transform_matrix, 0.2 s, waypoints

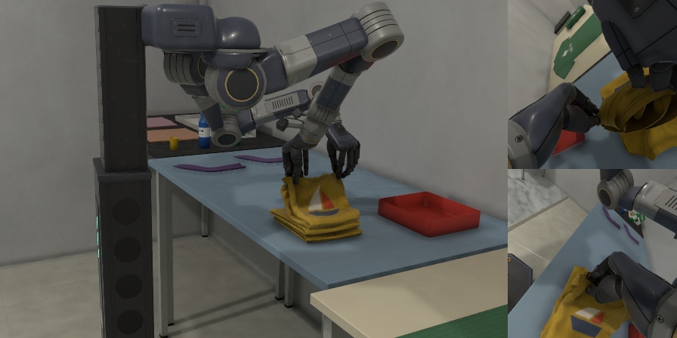R 346 106 147, 0 0 -100, -13 99 0, 2, tips 13 36 125, 20 53 126, 2 53 127, -13 47 121, -28 49 109. L 498 129 146, 5 0 -100, -21 98 -1, 0, tips 15 -36 126, 22 -51 126, 4 -51 126, -12 -47 121, -28 -49 110. Base. Camera -248 -1291 564, 32 92 -25, 95 -32 2
right matrix: -0.991 -0.131 0.003 0.346 -0.131 0.991 -0.003 0.106 -0.003 -0.004 -1.000 0.147; gripper: 0.002; thumb: 0.013 0.036 0.125; index: 0.020 0.053 0.126; middle: 0.002 0.053 0.127; ring: -0.013 0.047 0.121; little: -0.028 0.049 0.109
left matrix: -0.978 -0.206 0.045 0.498 -0.206 0.979 0.004 0.129 -0.045 -0.006 -0.999 0.146; gripper: 0.000; thumb: 0.015 -0.036 0.126; index: 0.022 -0.051 0.126; middle: 0.004 -0.051 0.126; ring: -0.012 -0.047 0.121; little: -0.028 -0.049 0.110
base: 0.000 0.000 0.000

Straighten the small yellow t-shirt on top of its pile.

right matrix: -0.991 -0.131 0.003 0.346 -0.131 0.991 -0.004 0.113 -0.003 -0.005 -1.000 0.140; gripper: 0.000; thumb: 0.019 0.071 0.108; index: 0.019 0.033 0.117; middle: 0.005 0.041 0.120; ring: -0.013 0.048 0.122
left matrix: -0.978 -0.206 0.044 0.497 -0.206 0.979 0.003 0.136 -0.044 -0.006 -0.999 0.138; thumb: 0.019 -0.073 0.108; index: 0.019 -0.031 0.116; middle: 0.005 -0.041 0.121; little: -0.028 -0.049 0.109
